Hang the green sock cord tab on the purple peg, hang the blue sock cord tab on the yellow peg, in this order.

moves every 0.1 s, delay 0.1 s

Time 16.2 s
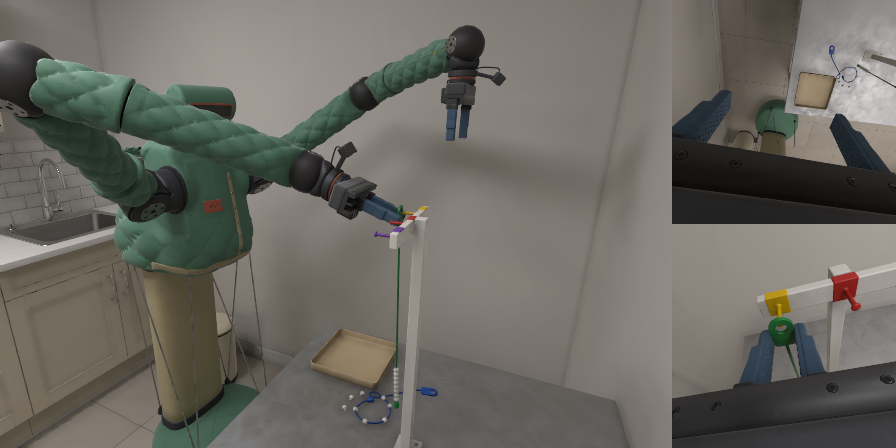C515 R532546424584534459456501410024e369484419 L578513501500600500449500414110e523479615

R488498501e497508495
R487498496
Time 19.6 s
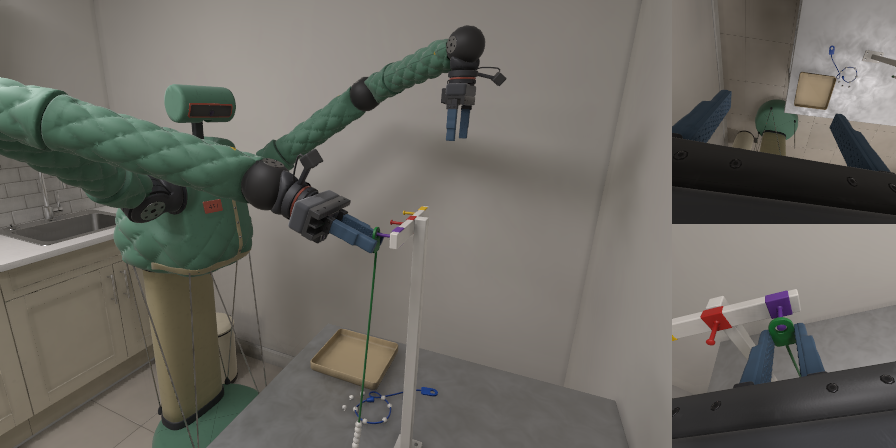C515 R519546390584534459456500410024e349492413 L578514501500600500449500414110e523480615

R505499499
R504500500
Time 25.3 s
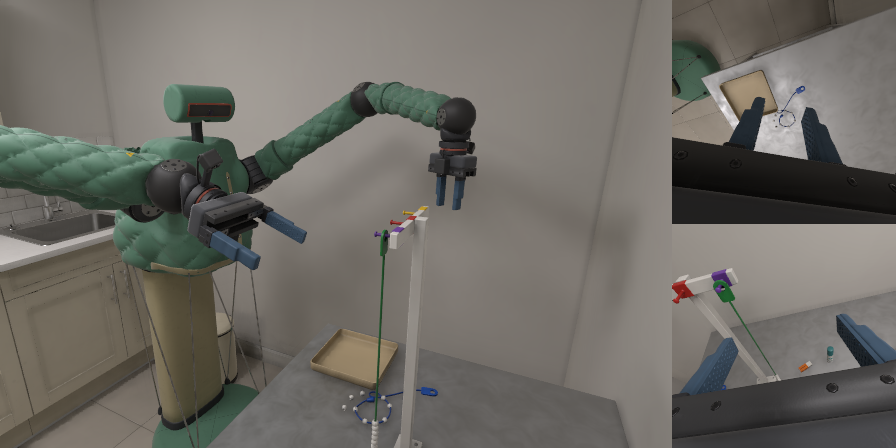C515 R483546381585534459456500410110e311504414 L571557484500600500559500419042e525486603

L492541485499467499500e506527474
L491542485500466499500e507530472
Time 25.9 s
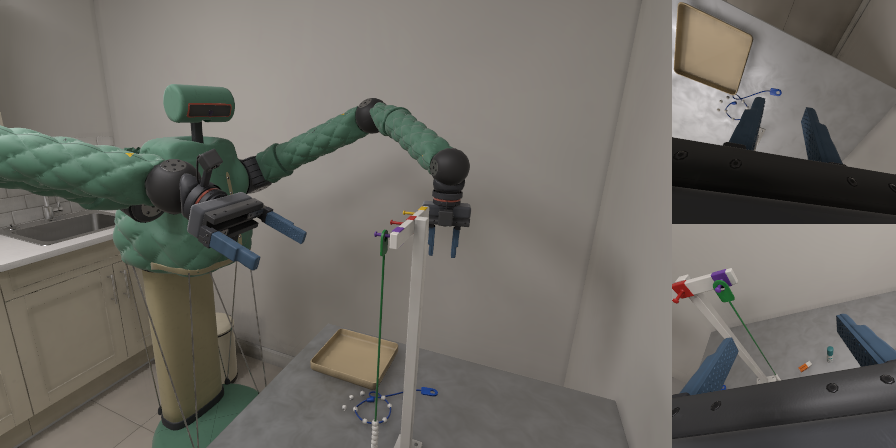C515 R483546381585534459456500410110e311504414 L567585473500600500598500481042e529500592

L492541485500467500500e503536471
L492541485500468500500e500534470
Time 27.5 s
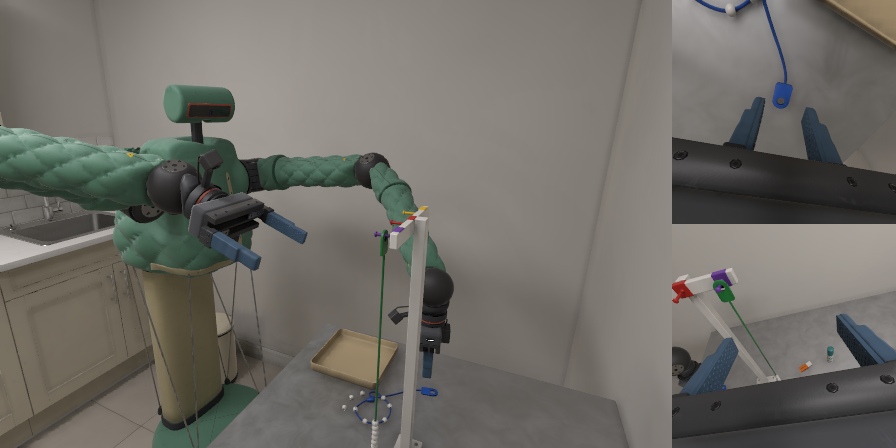C515 R483546381585534459456500410110e311504414 L557647449500600500523500597042e528541563

hold
hold
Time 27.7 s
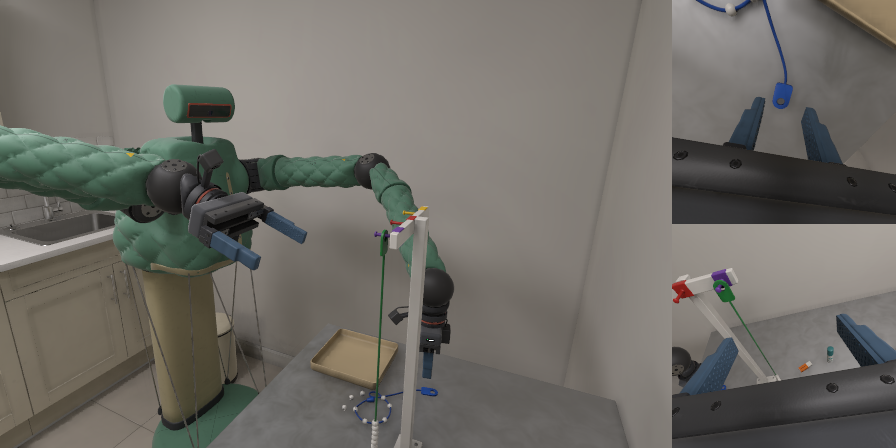C515 R483546381585534459456500410110e311504414 L557647449500600500523500597042e528541563

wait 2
L499497503
L499496504
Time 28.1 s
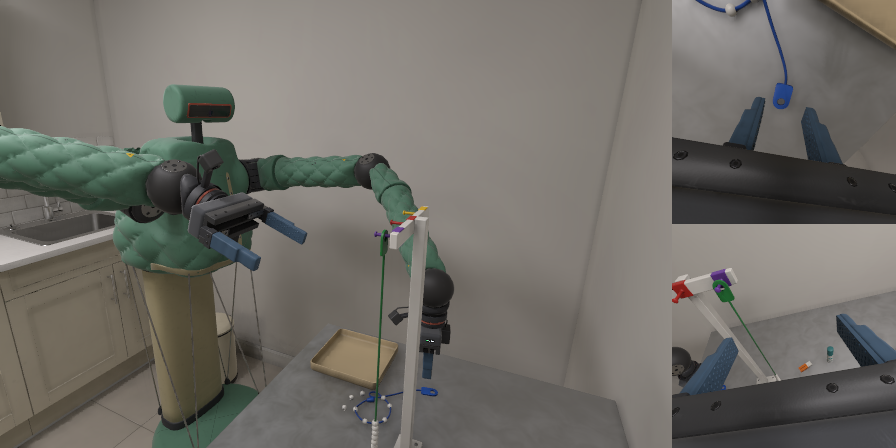C515 R483546380585534459456500410110e311504414 L557647449500600500523500597042e528541563

hold
hold
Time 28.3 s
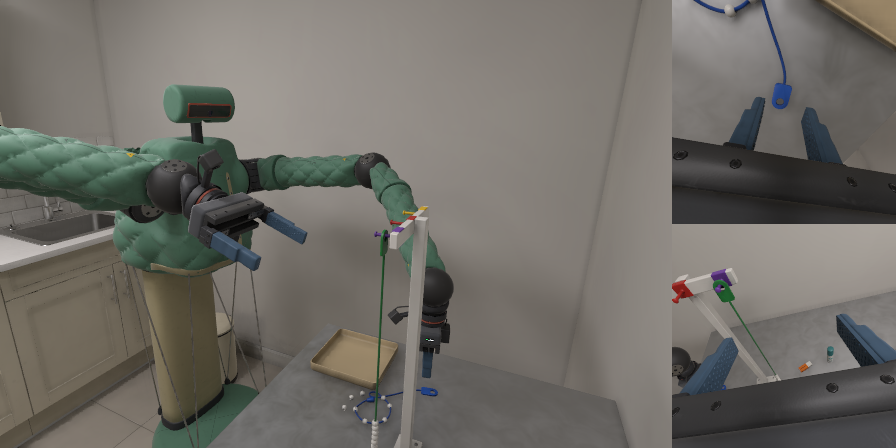C515 R483546381585534459456500410110e311504414 L557647449500600500523500597042e528541564

hold
L500501501500500500496
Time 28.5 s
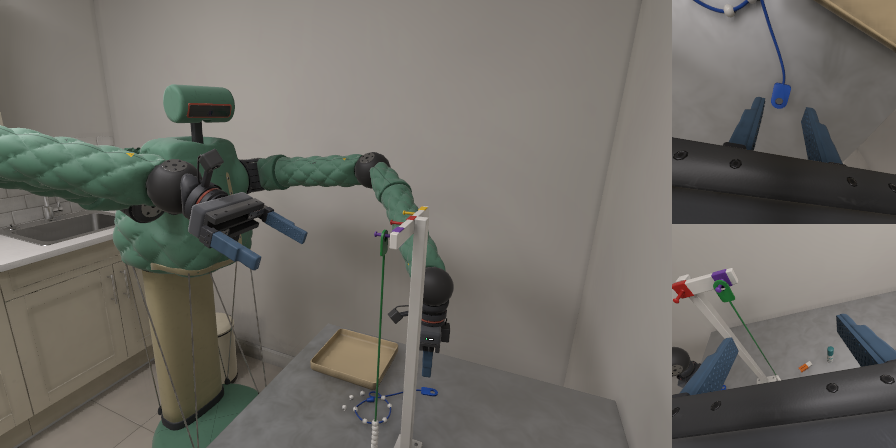C515 R483546381585534459456500410110e311504414 L557647449500600500523500597042e528541564

L500505501
L501514500
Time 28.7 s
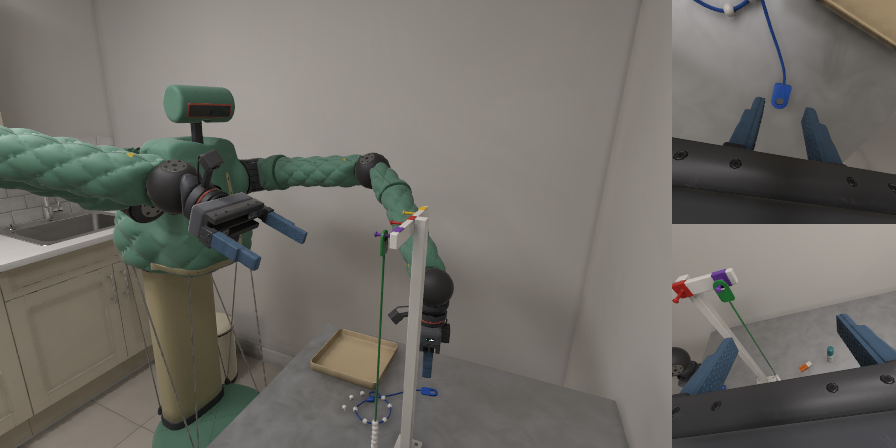C515 R483546381585534459456500410110e311504414 L557648449500600500523500597041e528541564

L502521500
L501524500
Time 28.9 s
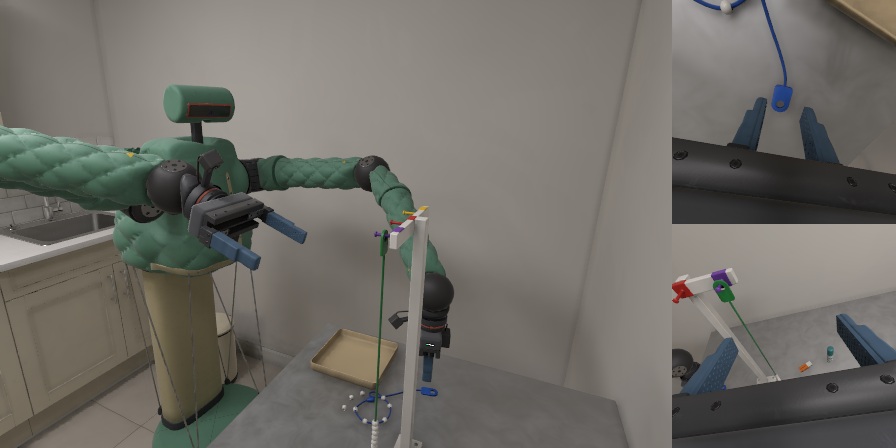C515 R483546381585534459456500410110e311504414 L557652449500600500523500597038e528543563

L501521501
L500515501
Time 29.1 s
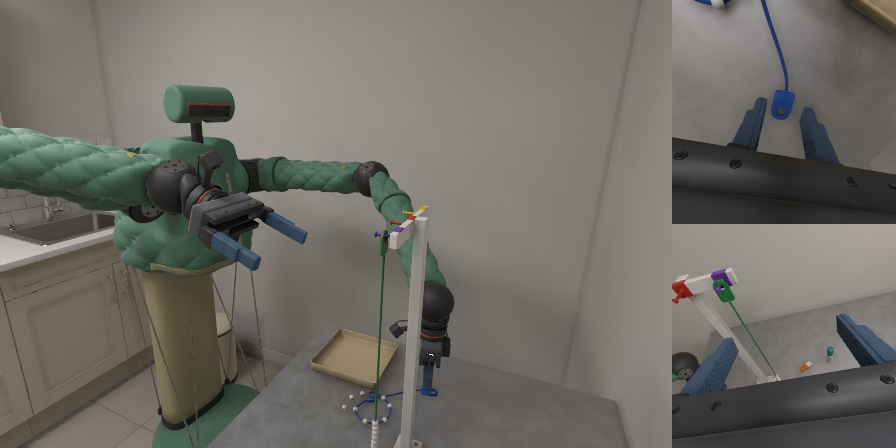C515 R483546381585534459456500410110e311504414 L557657448500600500523500597038e527548561

L500510502
L499507502
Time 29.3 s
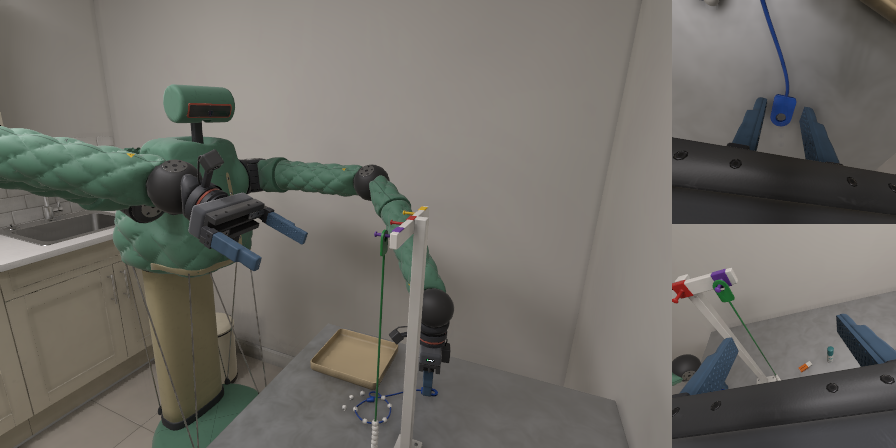C515 R483546381585534459456500410110e311504414 L558660448500600500523500597038e527550561

L500503501
L500500501
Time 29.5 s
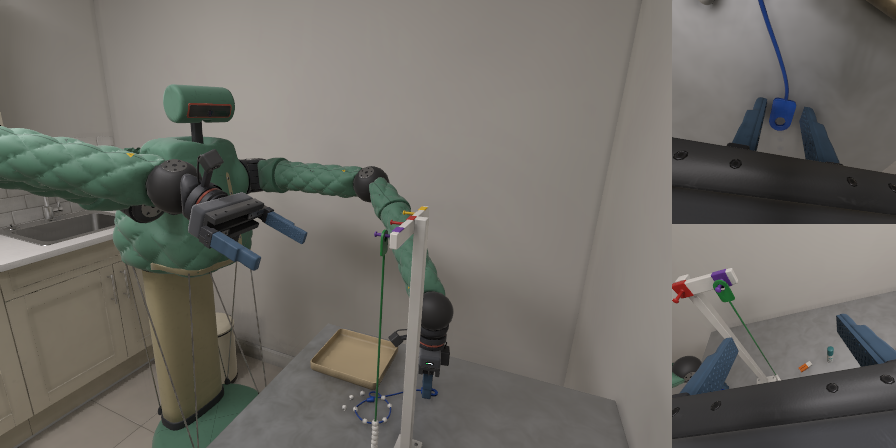C515 R483546381585534459456500410110e311504414 L558662448500600500523500597038e527552561

hold
hold
hold
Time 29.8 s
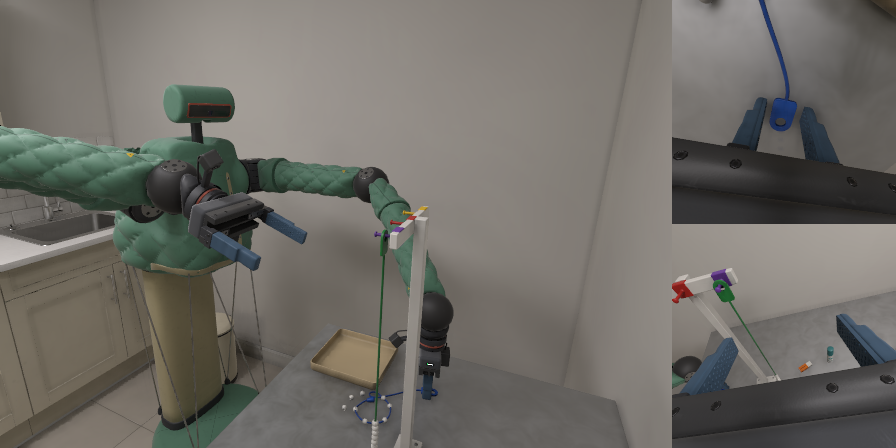C515 R483546381585534459456500410110e311504414 L558662448500600500523500597038e527552560

L499498502500500500462
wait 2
L500499501
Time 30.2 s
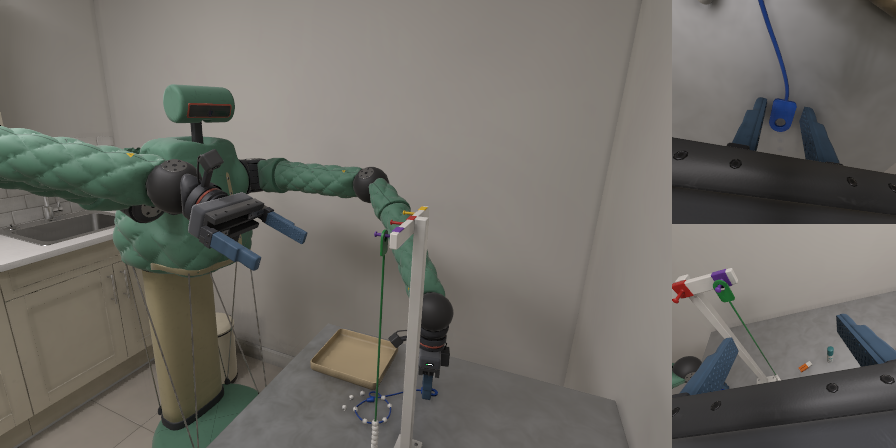C515 R483546381585534459456500410110e311504414 L558662448500600500523500597035e527552560

hold
hold
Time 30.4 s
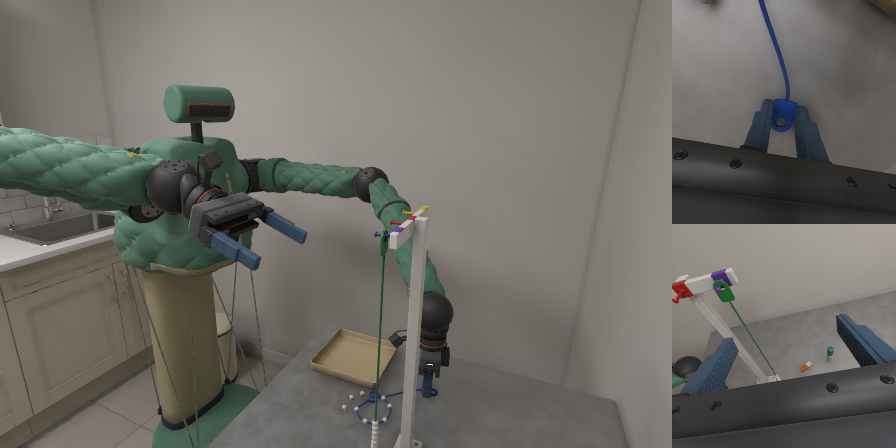C515 R483546381585534459456500410110e311504414 L558663448500600500523500597024e527552560

hold
hold
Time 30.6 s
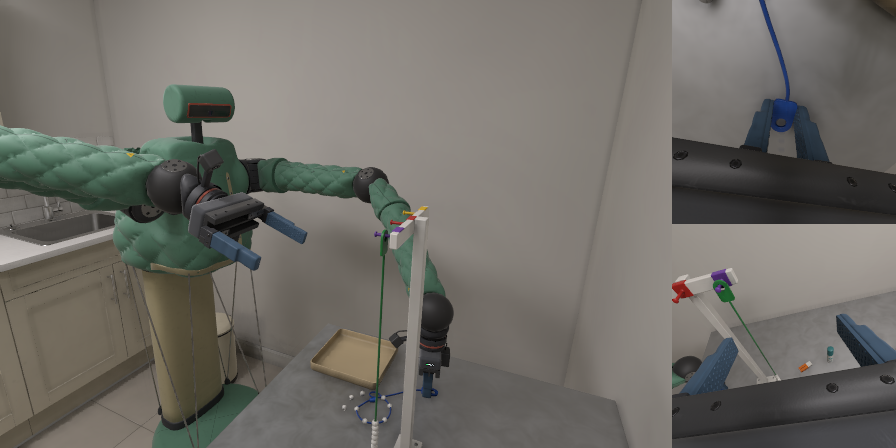C515 R483546381585534459456500410110e311504414 L558663448500600500523500597024e527552560

hold
hold
hold
L499499501
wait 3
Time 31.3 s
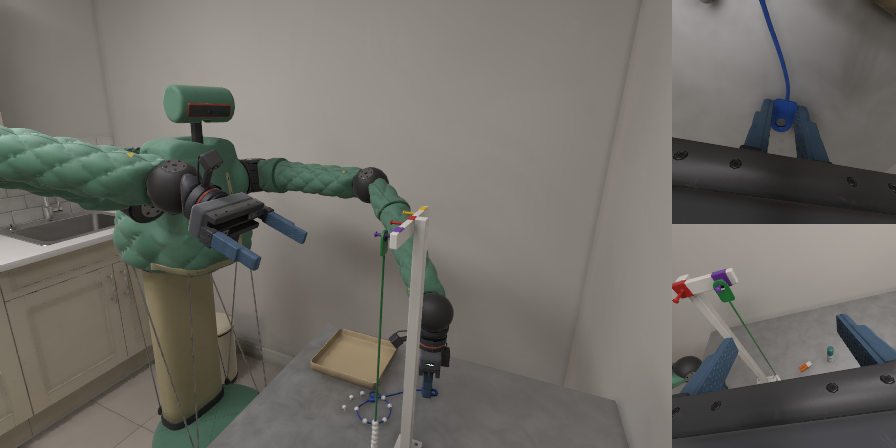C515 R483546381585534459456500410110e311504414 L558663448500600500523500597024e527552560

L498496502
L496490503
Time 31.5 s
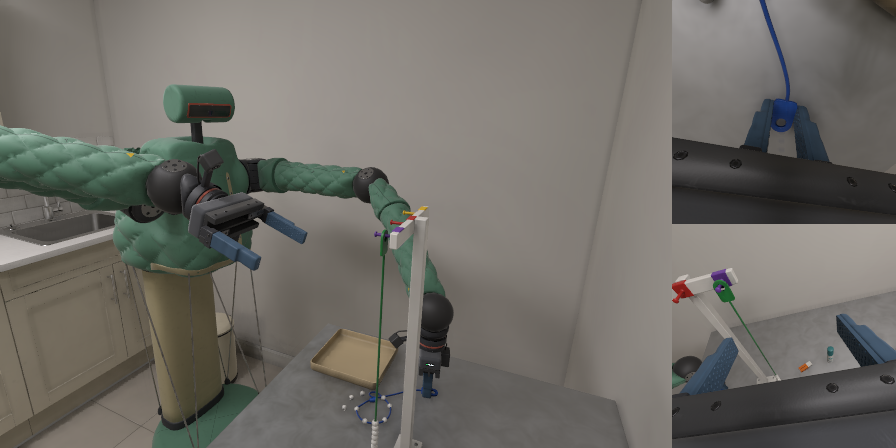C515 R483546381585534459456500410110e311504414 L558663448500600500523500597024e527552560

L489477504499500499500
L481464505499500498500
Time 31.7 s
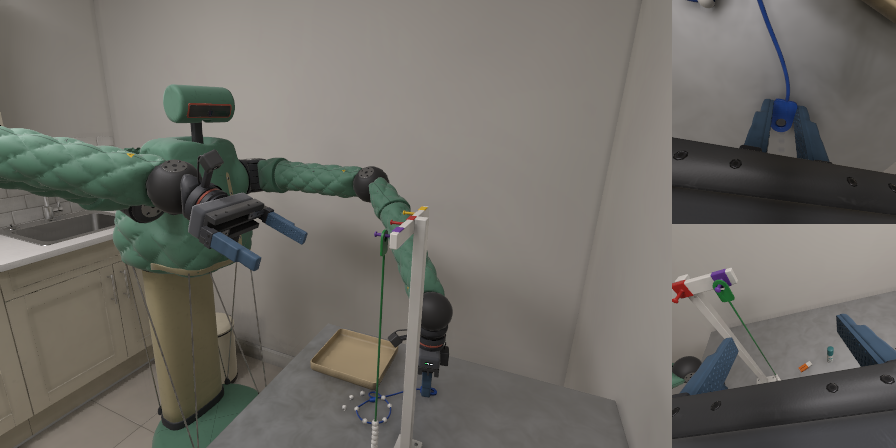C515 R483546380585534459456500410110e311504414 L557661448500600500523500597024e527551561

L472453504498502495500
R498497502 L466447500496504490500
